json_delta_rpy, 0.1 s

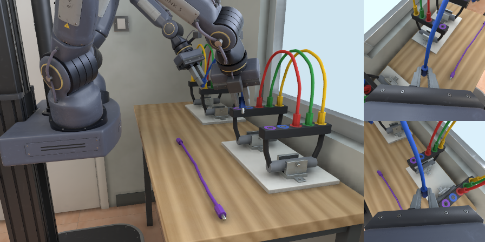R 495 -310 204, 41 43 -80, 85 -51 15, 15. L 484 23 205, 40 -42 -82, -83 -54 -13, 15. Base. Camera 185 -989 376, 20 93 -30, 98 -22 -1

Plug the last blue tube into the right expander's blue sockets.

{"right": {"position": {"x": 6.2, "y": -13.4, "z": 2.3}, "rotation": {"roll": 2.4, "pitch": -0.9, "yaw": -1.0}, "grip": 0.00}, "left": {"position": {"x": 7.0, "y": -22.9, "z": 2.2}, "rotation": {"roll": -2.6, "pitch": -1.0, "yaw": 1.1}, "grip": 0.00}}
